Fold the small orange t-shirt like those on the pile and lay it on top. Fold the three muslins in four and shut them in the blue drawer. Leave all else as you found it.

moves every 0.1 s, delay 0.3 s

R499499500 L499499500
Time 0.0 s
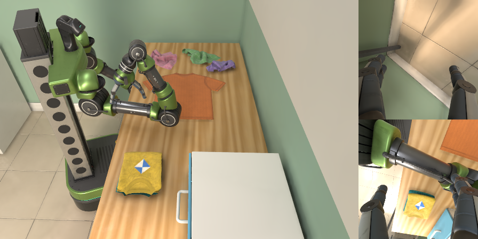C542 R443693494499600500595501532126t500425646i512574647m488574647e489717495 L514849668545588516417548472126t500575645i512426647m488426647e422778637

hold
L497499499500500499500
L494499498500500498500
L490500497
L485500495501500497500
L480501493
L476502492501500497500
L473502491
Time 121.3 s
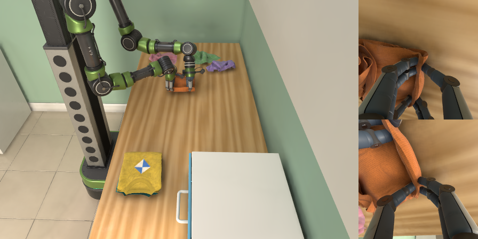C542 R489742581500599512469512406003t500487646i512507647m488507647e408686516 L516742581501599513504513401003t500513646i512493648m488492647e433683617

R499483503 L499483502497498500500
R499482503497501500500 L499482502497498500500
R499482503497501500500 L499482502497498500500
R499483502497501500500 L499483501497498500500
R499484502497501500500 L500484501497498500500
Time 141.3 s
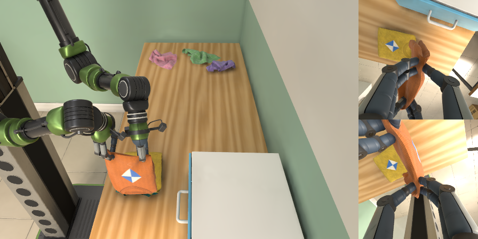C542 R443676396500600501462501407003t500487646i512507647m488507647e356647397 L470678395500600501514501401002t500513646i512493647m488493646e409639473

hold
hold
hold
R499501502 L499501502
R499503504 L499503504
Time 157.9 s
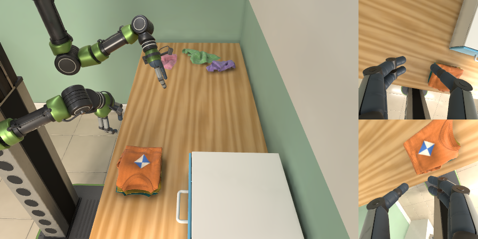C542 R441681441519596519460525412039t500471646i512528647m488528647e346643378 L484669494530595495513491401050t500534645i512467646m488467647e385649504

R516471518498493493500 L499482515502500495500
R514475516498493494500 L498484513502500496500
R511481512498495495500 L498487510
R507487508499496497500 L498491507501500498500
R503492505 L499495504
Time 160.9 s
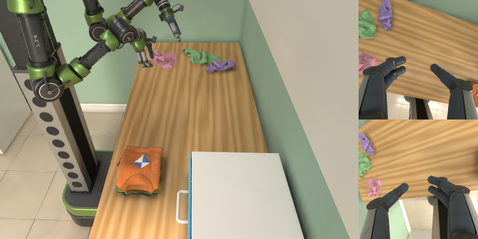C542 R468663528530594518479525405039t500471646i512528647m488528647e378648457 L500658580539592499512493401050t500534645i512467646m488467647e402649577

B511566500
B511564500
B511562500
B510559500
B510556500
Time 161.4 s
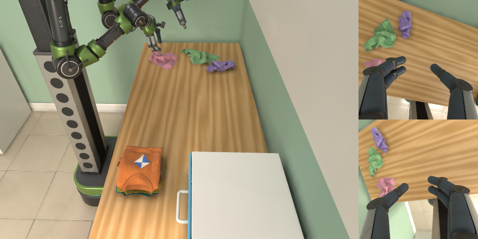C542 R476663565530594518479525405039t500471646i512528647m488528647e386648494 L508658617539592499512493401050t500534645i512467646m488467647e409649613

B509552500
B508548500
B507544500
B507540499
B506534499
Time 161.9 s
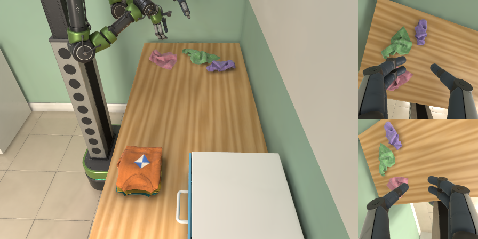C542 R483663596530594518479525405039t500471646i512528647m488528647e393648525 L515658647539592498512493401050t500534645i512467646m488467647e416649645

B505528500
B504523501
B503518500
B502512500
hold
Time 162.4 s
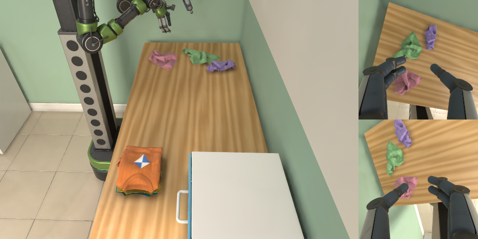C542 R487663615530594518479525405039t500471646i512528647m488528647e397648545 L519658666539592498512493401050t500534645i512467646m488467647e420649665

hold
hold
hold
hold
hold
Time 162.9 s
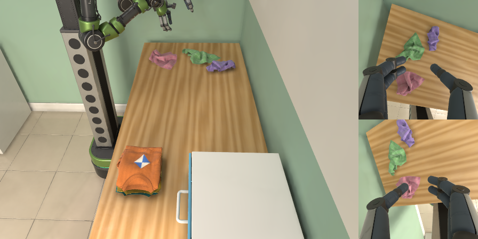C542 R488663618530594518479525405039t500471646i512528647m488528647e398648551 L520658670539592498512493401050t500534645i512467646m488467647e422649670

hold
R499502500 L499502500
R499507499e500507500 L499506499e500507500
R498514499e500515500 L498514499e500515500
R499522499e500523500 L498522499e500523500
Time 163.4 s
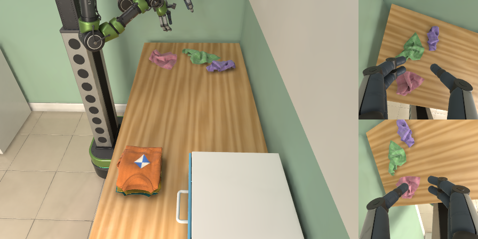C542 R488663618530594518479525405039t500471646i512528647m488528647e398648551 L520658670539592499512493401050t500534645i512467646m488467647e422649670

R499528500e499526500 L499528500e499526500
R499532500e498527499 L499531500e498527499
R499530500e499527499 L499530500e499527500
R498528500e499527500 L499528500e499527500
R499526500e500527500 L499526500e500527500
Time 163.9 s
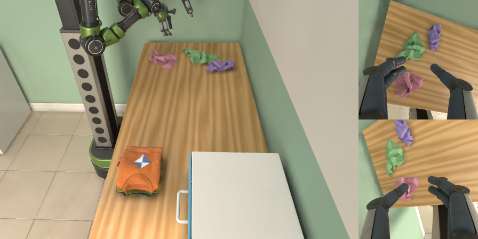C542 R488671618530594518479525405039t500471646i512528647m488528647e398654551 L520666670539592499512493401050t500534645i512467646m488467647e421655670

R499526500e500527500 L499526500e500527500
R499526500e500527500 L499526500e500527500
R499526500e500527500 L499526499e501527500
R499527500e500527500 L499526499e500527500
R499526499e500527500 L499526499e500527500
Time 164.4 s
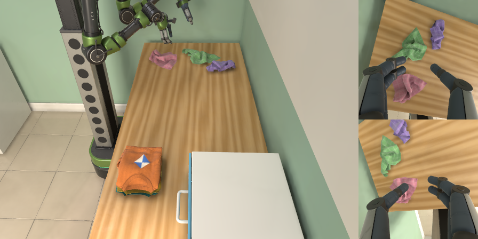C542 R487683618530594518479525405039t500471646i512528647m488528647e397665550 L519678670539592499512493401050t500534645i512467646m488467647e421666670

R499526499e500527500 L499526500e500527500
R499525499e501527500 L499525500e501527500
R499523500e501527501 L499523500e502527500
R499519500e503527502 L499518500e504526501
L499511500
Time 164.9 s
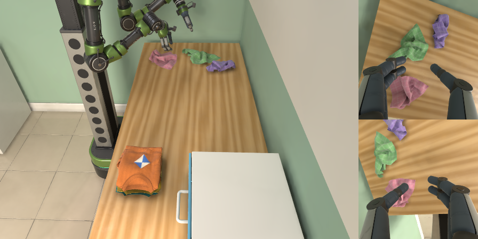C542 R487694618530594518479525405039t500471646i512528647m488528647e397676550 L520689670539592499512493401050t500534645i512467646m488467647e421677670

R499505500
hold
hold
R498502502499499500500t500501500i500499500m500499500 L496502501500499501500t500495500i500505500m500505500
R499504505499498501500t500505499i500496499m500496499 L493504503500498502500
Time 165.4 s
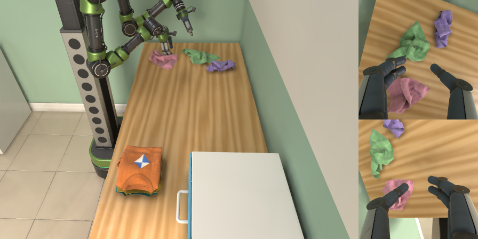C542 R488700618530594518479525405039t500471646i512528647m488528647e398685551 L520695670539592499512493401050t500534645i512467646m488467647e422686670

R499507510498496502500t500502500i500498500m500498500 L488508508499497503500t500495500m500505500
R498511516497493503500t500504499i500497499m500497499 L483512512499495505500t500495500i500505500m500505500
R497515521495491504500t500499500i500500501m500500501 L478517515498493507500t500498500i500501500m500502500
R497518524494490505500 L474521517498492508500t500491498i500507499m500507499
R497521525494489505500i500501500 L472524517498492509500t500497500i500502500m500502500
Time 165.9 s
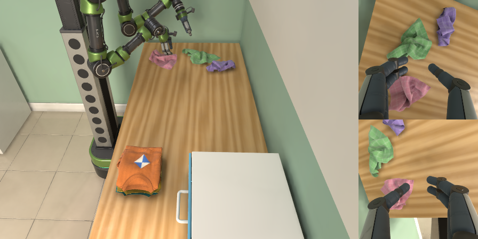C542 R487702620528594517482523404034t500474645i512525646m488526646e399685551 L517697671537593499515493401040t500529646i512471646m488472647e420686670

R497522525494489506500 L472526517498491509500t500492498i500506499m500506499
R498523525494489506500m500500499 L473526517499491509500t500503501i500500501m500499501
R498524525494489505500 L473527516499491510500
R498525525494489505500 L474528515498491510500m500498500
R498525524494488505500 L473530514498491510500i500499500
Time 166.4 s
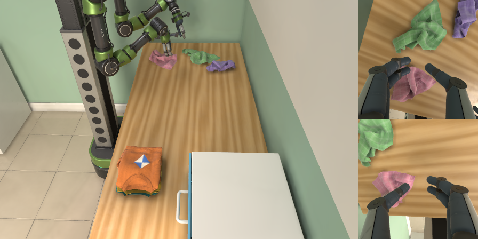C542 R486710630519597513495514401035t500473645i512526646m488526647e408686556 L507706678526597500527492404027t500521644i512477646m488477646e413686668

R498525524494489506500 L474530513498491509500
R498526523494489506500 L474530512499491509500
R498527524495490506500 L474530512500492508500
R498528523496491506500 L475531511500492508500
R499530520497491506500 L477533509500493507500
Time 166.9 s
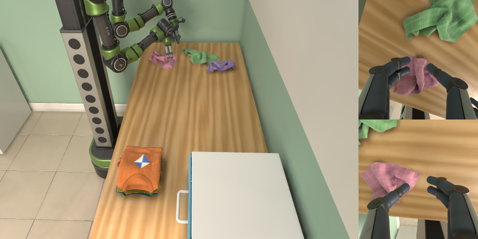C542 R486721640510599506510505401035t500473645i512526646m488526646e417686564 L496719685512599499540494409032t500526646i512476647m488476646e407686665

R499531516497492505500 L482535507500493507500
R499531510 L488535504
R499529504499497502500 L494532501
R499523500 L497524499
R499515499 L499517499
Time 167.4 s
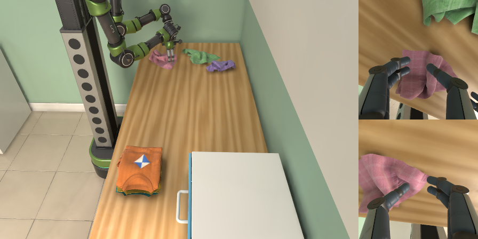C542 R485732648502600501522500402035t500473645i512526646m488526646e426684572 L487731689502600499549498413033t500526646i512476647m488476646e403685661

R499508499 L499509499
hold
hold
hold
hold
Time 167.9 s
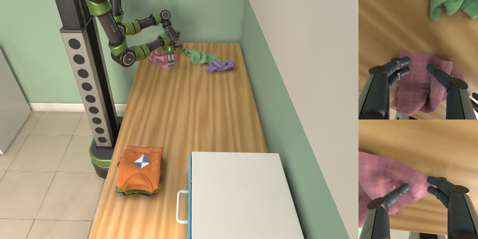C542 R485741650500600500525500403035t500473645i512526646m488526646e427684574 L486741689500600500551500414033t500526646i512476647m488476646e402685661

hold
hold
L499499499
R499499499
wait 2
R500499499500502500500
R500499499500505500500 L499499500
R499500499500509500500 L498499501
R499500499500512499500 L498500502
R499500499500516499500 L497501502
R499499499500518500500 L497502502
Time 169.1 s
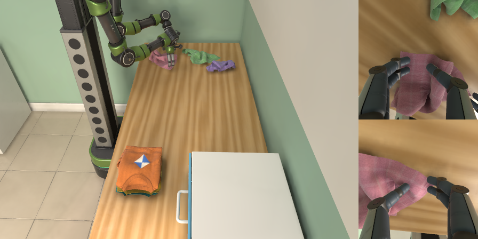C542 R485741650500600500521500402035t500473645i512526646m488526646e427684573 L486742689500600500551500414033t500526646i512476647m488476646e402685661

R499499500501519500500 L498502501
R499499500501519500500 L499503501
R499500500500519499500 L499503500
R499500499500519499500 L499504500
R499501499500518500500 L499504499
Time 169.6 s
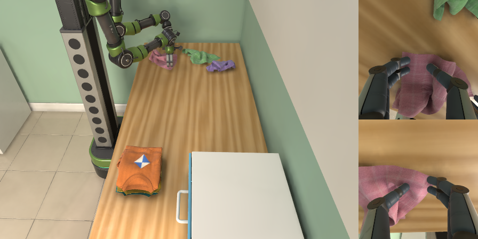C542 R485742649500600500501500400035t500473645i512526646m488526646e424684571 L485742690500600500551500414033t500526646i512476647m488476646e402685661

R499502500500516500500 L499504499
R499506500500511500500
R499509499
R499508499
hold
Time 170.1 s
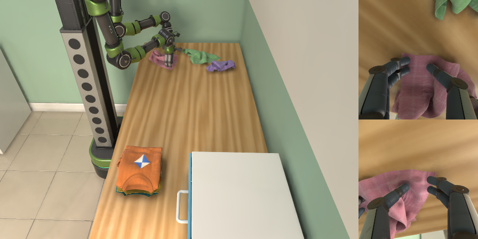C542 R485742650500600500472500404035t500473645i512526646m488526646e422685570 L485744690500600500551500414033t500526646i512475647m488476646e402685661

Rt500502500i500499500m500499500 L499501500
Rt500505499i500496499m500496499
hold
Rt500504499
Rt500501500i500498500m500498500
Rt500501500
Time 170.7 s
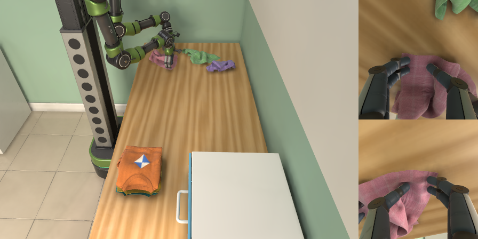C542 R485744649500600500469500405033t500475645i512525646m488525646e421685570 L485744690500600500551500414033t500526646i512476646m488476646e402685661

Rt500500501i500500501m500500501
Ri500499500m500499500 L500501499t500497500i500502500m500502500
R500500501t500502500i500498500m500498500 L500501498t500494498i500504499m500503499
Rt500504499i500496500m500496500 L501501498t500488496i500509498m500508498
R500500502t500508498i500493499m500493499 L501501497t500482493i500514496m500514496
R500500503t500512496i500490498m500490498 L501500497t500481492i500516495m500516495
R500500503t500515494i500488496m500488496 L501500496t500485494i500513496m500514496
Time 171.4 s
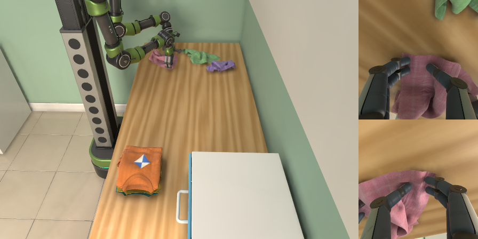C542 R485744649500600500469500405026t500478645i512521646m488521646e421685570 L485744690500600500551500414029t500524645i512477646m488477646e402685661

R500500503t500514494i500488496m500488496 L501499496t500491497i500510497m500510497
R500499503t500509497 L501499496t500494499i500507498m500507498
R500499503t500506498i500493498m500493498 L501499496t500494499i500508498m500507499
R501499503t500508497i500492497m500492497 L501499496t500493498i500508498
R501499503t500509496i500491497m500491497 L501500496t500492497i500509497m500508498
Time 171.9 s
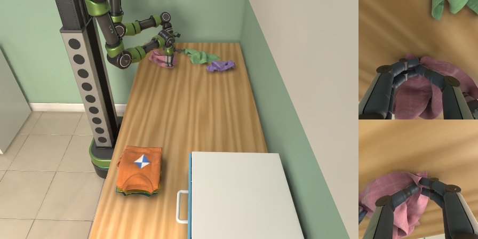C542 R486745651500600500469500405000t500495639i512508642m488508642e422685571 L486745689500600500551500414000t500503637i512493642m488494641e402685661

R501499503i500491497m500491497 L501500497t500492497i500509497m500508497
R500499503t500510496i500490497m500490497 L501500497t500491496m500509496
R500500503i500490496m500490496 L500500497i500510496
Rt500511495i500490496m500490496 Lt500491496m500509496
Rt500512494i500489495m500489495
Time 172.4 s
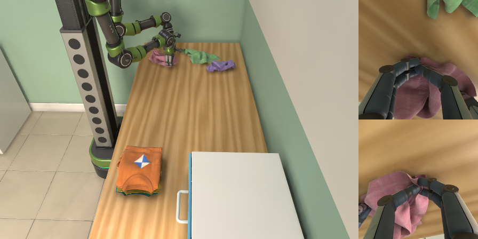C542 R486745652500600500469500405000t500496640i512507643m488507643e423684572 L487744688500600500551500414000t500502639i512495643m488495643e402685661

Lm500510496
R499499500 Lt500490495i500511495
hold
hold
Lm500510495
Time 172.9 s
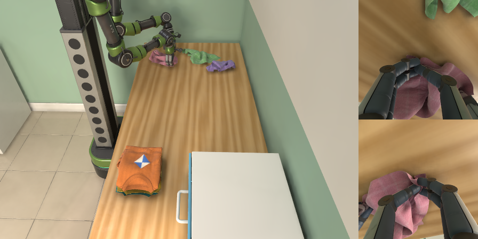C542 R487745653500600500469500405000t500496641i512506644m488506644e424684572 L487744687500600500551500414000t500501640i512495643m488496643e402685661

R499498499 L499498499i500512495
R499495499 L499495499500501500500
R499490499 L499490499500503500500t500490495
R499485499i500489495 L499484499500504500500m500511495
R499481499500500498500m500488495 L499480500500505498500t500489495
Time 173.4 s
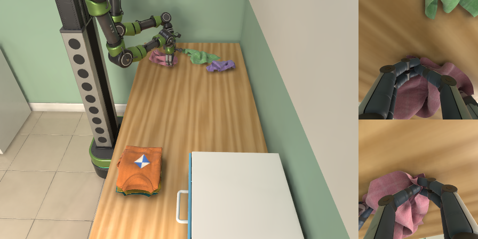C542 R487745653500600500469500405000t500496640i512506644m488507644e424684572 L487744687500600500551500414000t500501640i512495644m488496643e402685661

R499480498500498497500 L500478500501506496500i500511495
R499480497500497495500 L500479500501507495500t500489494
R498481495499496494500t500512494 L500480500500507494500t500505505i500500503m500499503
R498481493499496493500 L500481501500506494500
R498481492499496493500 L500482501500506494500t500506503i500499501m500498501
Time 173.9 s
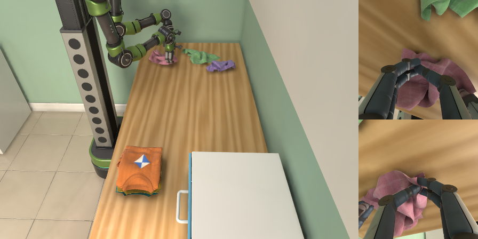C542 R487739653501600500470500405000t500496640i512506644m488506644e423684572 L487738687502600500546499411000t500500640i512496644m488496644e402685661

R498483491499496494500i500488495 L500485502501506494500t500493497i500508496m500508497
R498486491500496495500 L500488501500506495500t500496499i500505498m500505498
L500492500t500499500i500502499m500502499
R499495496500499498500t500513494 L500496500m500501500
Rm500487494 Li500502499
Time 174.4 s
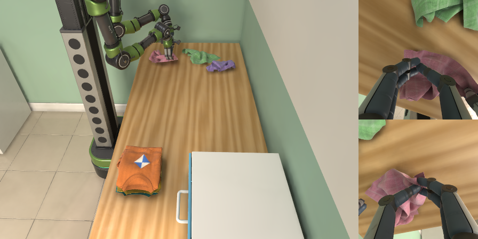C542 R486731650510599499476502403000t500496641i512506644m488506644e420685569 L487731688510599500538496407000t500504644i512496646m488495646e401685660

Lt500499500
Rt500513493i500487494 Lm500502499
hold
hold
hold
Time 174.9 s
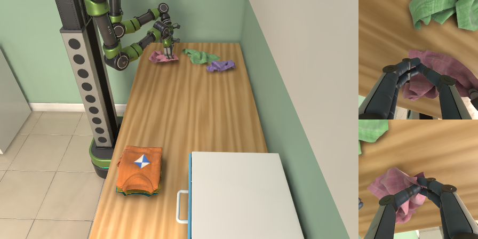C542 R486729649514599499478502403000t500496641i512506645m488507645e419685568 L488729688513599499534495406000t500504644i512496646m488495647e402685660

hold
hold
hold
hold
hold
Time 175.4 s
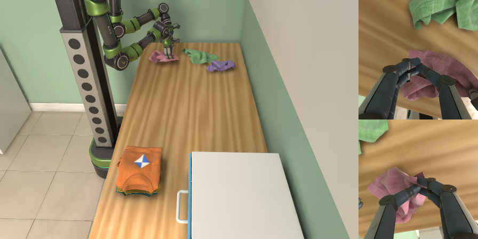C542 R486729649514599499478502403000t500496641i512506645m488507645e419685568 L488729688513599499534495406000t500504644i512496646m488495646e402685660

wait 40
L499499499t500501500i500501500m500500499
L500500498500500501500t500510501i500492500m500492500
L502501496501500503500t500516501i500483500m500483500
L504503495501500504500t500519501i500479500m500481501
L505505494501500505500t500517500i500483500m500483500
L505506494501500506500t500511500m500490500
L504508494501500506500
L503510495501500506500
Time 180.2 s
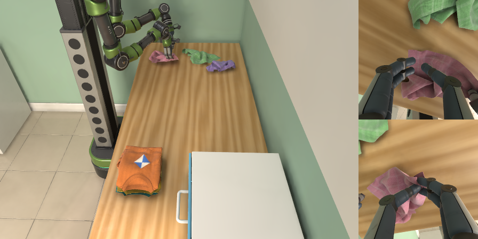C542 R486729649514599499478502403000t500496641i512506645m488507645e419685568 L489729687510599500534496406018t500518645i512483646m488482646e402685661

L502512496501500505500
L501514498501500504500
L499516499
L499517499
L499516499
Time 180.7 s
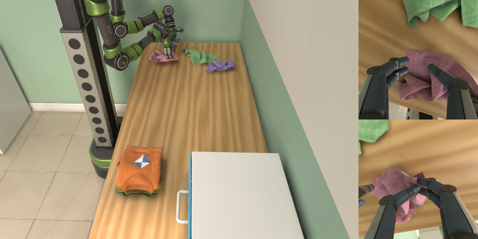C542 R486729649514599499478502403000t500496641i512506645m488507645e419685568 L490733685502600501535501406038t500528645i512473646m488473646e406686664

L499514499
L499511499500500500500
L499508499
L499506500
L500506500
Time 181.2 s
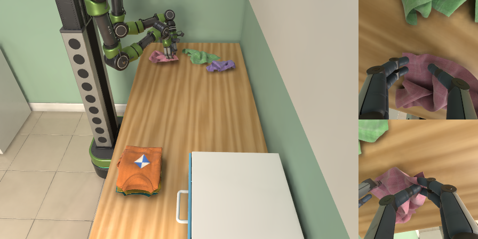C542 R486729649514599499478502403000t500496641i512506645m488507645e419685568 L490740685500600502535502406038t500528645i512473646m488473646e406686664

L500506500
L499506499
hold
Lt500498500i500502500m500502500
L499502499t500496499i500503499m500503499
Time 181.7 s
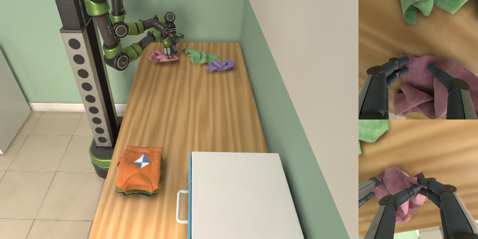C542 R486729649514599499478502403000t500496641i512506645m488507645e419685568 L490744685499600502534502406038t500528645i512473646m488473646e406686665

Lt500490497i500508498m500508498
Lt500482494i500513496m500514496
L499501499t500479492i500516495m500516495
L500500498501500500500t500483494i500514496m500514496
L500499497t500489497i500511498m500510498
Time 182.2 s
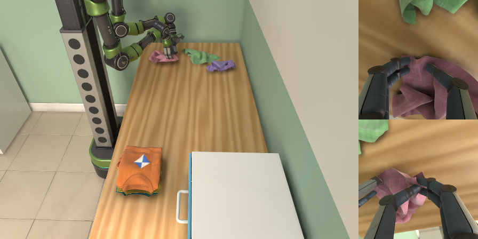C542 R486729649514599499478502403000t500496641i512506645m488507645e419685568 L491744685500600501535501406027t500522643i512478645m488477645e406686665

L500499497501500500500t500495500m500507500
Lt500495499i500507499m500506499
L499499498501500500500t500493498i500509498m500508498
L500499498t500491497i500510497m500509497
L500499498501500501500
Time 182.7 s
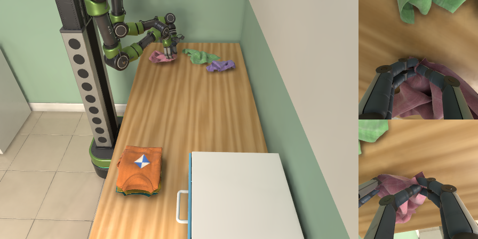C542 R486729649514599499478502403000t500496641i512506645m488507645e419685568 L491745684499600503534503406000t500505639i512491643m488492643e406686665

L500500498501500501500t500490496i500511496m500510497
L500500498t500489495m500510496
L500500498502500500500i500512495m500511496
L500500498m500511495
Lt500488494i500513495
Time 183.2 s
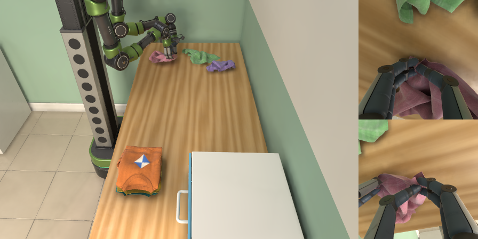C542 R486729649514599499478502403000t500496641i512506645m488507645e419685568 L491745684498600504534504406000t500504640i512492644m488493644e406686665

hold
hold
Lm500512495
hold
hold
Li500513494
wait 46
L498497499499501499500
R500499498500500499500 L498492499499503498500
R501498496 L497483498499505495500
R502497494500500498500 L497475498499507493500
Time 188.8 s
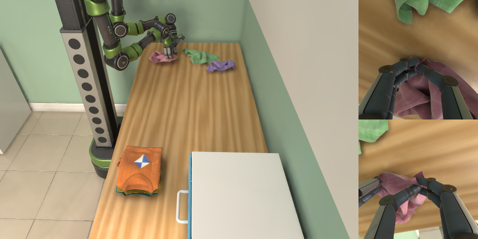C542 R486729649514599499478502403000t500496641i512506645m488507645e419685568 L491744684499600506535506406000t500504641i512492645m488494644e406686665

R503495491500499497500 L497467496498510490500
R504492488500499496500 L497462495498512488500
R504490484500499495500 L497459494498513487500
R505487482500499494500 L497460492499512487500
R505484478499497493500 L499461487500510488500
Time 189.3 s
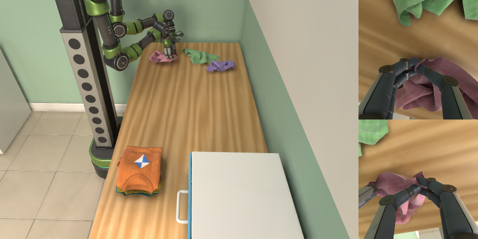C542 R487728647515599499478503402000t500496641i512506645m488507645e418686567 L491737683506600504528502404000t500504641i512493645m488494644e403685663

R505479475498496491500 L500463481500508489500
R505475472497495491500 L502466476501507490500
R504472470497495491500 L504469472501506491500
R504470470498495491500 L505473470501505491500
R504470470498495491500 L506475469501505492500
